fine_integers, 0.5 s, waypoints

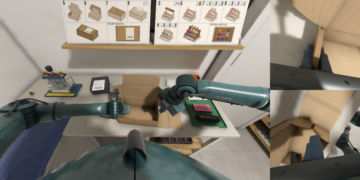R 389 -137 109, 16 16 -97, -84 -49 -22, 0. L 461 80 22, 56 -3 -82, -11 -99 -5, 13. Base. Head 0 46. Camera 108 0 545, 70 0 -72, 0 -100 0
38881,-13710,10883,-25364,14439,-882,0,46125,8011,2211,-29839,1904,-9261,1339,0,0,0,-7,8014

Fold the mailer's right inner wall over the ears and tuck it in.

39879,-14713,11600,-28159,6250,-2892,0,46281,8190,1371,-29734,1939,-9488,1273,2,-2,-1,-23,8009
